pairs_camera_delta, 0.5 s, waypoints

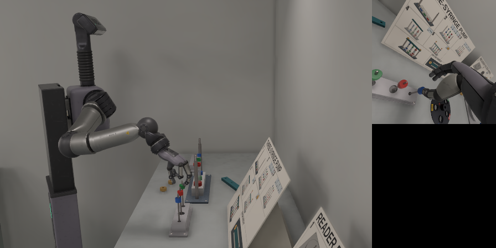R -21 185 1224, 7 97 21, 88 4 -47, 31, tips 13 18 104, 20 61 105, 5 61 105, -8 34 56. Base. Camera 604, -4 -98 -21

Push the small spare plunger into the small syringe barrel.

position x=-7 y=+22 z=-10 rotation rx=-0.2 ry=-1.9 rz=+0.9 grip=+1 thumb thumb_x=+0 thumb_y=+0 thumb_z=+0 index index_x=+0 index_y=+0 index_z=+0 middle middle_x=+0 middle_y=+0 middle_z=+0 ring ring_x=+0 ring_y=+1 ring_z=+0 | base forward=+0 left=+0 turn_left=+0.0
